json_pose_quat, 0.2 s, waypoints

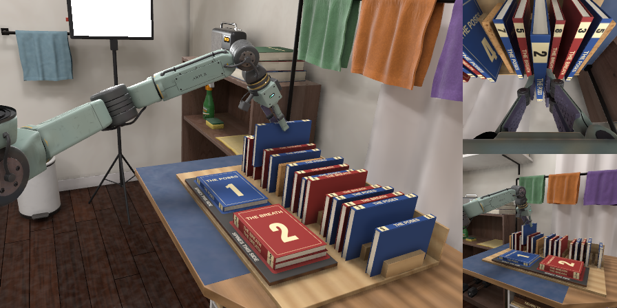R 967 170 200, 57 0 -82, 0 100 0, 15. Base. Camera 339 -748 526, 42 83 -36, 90 -43 5
{"arm": {"position": [0.967, 0.170, 0.200], "rotation": [0.299, 0.002, 0.954, 0.001], "gripper": 0.015}, "base": [0.000, 0.000, 0.000]}

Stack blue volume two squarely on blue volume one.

{"arm": {"position": [0.945, 0.170, 0.250], "rotation": [0.301, 0.002, 0.954, 0.002], "gripper": 0.007}}
